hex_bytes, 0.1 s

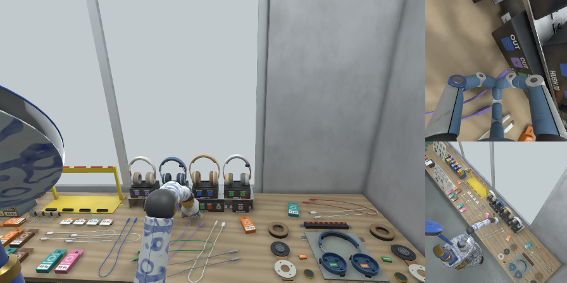R -133 750 991, 6 84 54, 90 -28 33, 2, tips 0 -9 133, 7 4 130, -7 7 134. Base. Camera 784, -1 33 94, 100 4 0

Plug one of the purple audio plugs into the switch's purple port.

80A80980A800800800FFF800800800800800800800800800800800800
